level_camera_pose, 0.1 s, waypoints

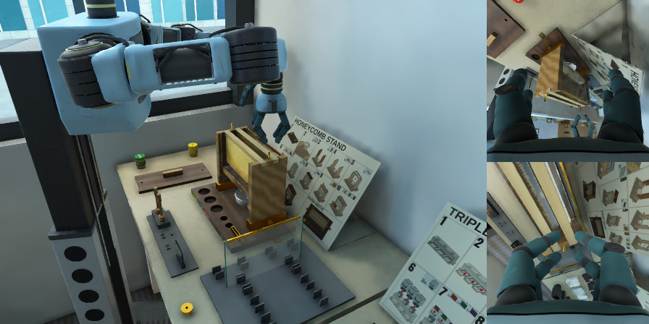R 77 403 895, 2 100 1, 100 -2 8, 19, tips 19 -18 131, 19 17 131, -19 18 131, -19 -18 131. L 60 417 1230, -9 86 -50, 99 0 -17, 112, tips 19 66 131, 19 -66 131, -19 -66 131, -19 66 132. Base. Camera 717, 0 48 88, 100 0 0
R519601474502600501600498508019t500500500i500500500m500500500r500500500 L515604557491586450599500483112t500500500i500500500m500500500r500500500 B500500500

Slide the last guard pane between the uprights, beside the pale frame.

R516616432500600500567500426019 L515604558492586450599500483112
